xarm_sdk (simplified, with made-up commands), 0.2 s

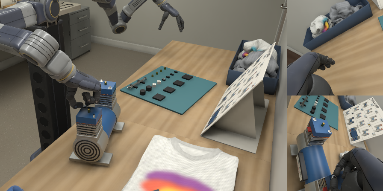R 430 -468 974, 0 0 -100, 50 87 0, 0, tips 18 35 107, 19 55 108, 7 43 69, -10 41 61, -21 40 55. L 374 447 975, 0 0 -100, -97 -26 0, 96, tips 15 12 123, 21 -106 124, 4 -106 125, -13 -107 122, -28 -104 102. Base. Camera 857 -1070 1425, -33 81 -49, 91 40 5
right.set_servo_cartesian([429.7, -468.1, 974.4, -179.8, 0.0, 150.2])
right.set_gripper_position(0)
right.move_thumb(18.2, 34.5, 106.7)
right.move_index(18.7, 55.2, 107.7)
right.move_middle(6.6, 43.3, 68.8)
right.move_ring(-9.9, 41.0, 60.6)
right.move_little(-21.1, 39.7, 54.9)
left.set_servo_cartesian([374.0, 446.7, 974.8, -179.9, 0.0, -75.0])
left.set_gripper_position(850)
left.move_thumb(15.1, 12.0, 123.1)
left.move_index(21.1, -105.7, 124.2)
left.move_middle(4.0, -106.2, 125.3)
left.move_ring(-12.5, -106.9, 121.5)
left.move_little(-28.1, -104.4, 102.2)
base.move(0.0, 0.0, 0.0)

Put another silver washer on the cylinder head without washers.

right.set_servo_cartesian([429.7, -468.0, 969.7, -179.8, 0.0, 150.2])
right.set_gripper_position(5)
right.move_thumb(18.2, 37.2, 105.5)
right.move_index(18.8, 53.4, 106.8)
right.move_middle(6.5, 43.4, 68.7)
right.move_ring(-10.1, 40.5, 61.2)
right.move_little(-21.4, 39.6, 55.7)
left.set_servo_cartesian([374.0, 446.5, 974.8, -179.9, -0.1, -75.0])
base.move(0.0, 0.2, 0.0)
